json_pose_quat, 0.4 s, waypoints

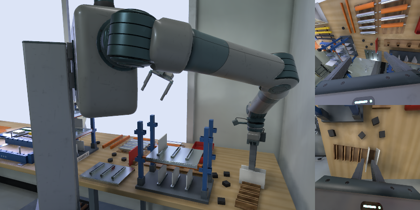R 686 -44 907, -1 0 -100, 80 60 0, 26. L 415 501 1194, -51 2 -86, 65 -64 -41, 128. Base. Camera -71 -712 1342, 39 91 -17, 92 -40 0
{"right": {"position": [0.686, -0.044, 0.907], "rotation": [0.002, -0.447, -0.894, 0.001], "gripper": 0.026}, "left": {"position": [0.415, 0.501, 1.194], "rotation": [0.122, -0.874, -0.408, 0.236], "gripper": 0.128}, "base": [0.000, 0.000, 0.000]}

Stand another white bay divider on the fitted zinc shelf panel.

{"right": {"position": [0.685, -0.046, 0.859], "rotation": [-0.002, -0.447, -0.895, 0.001]}}
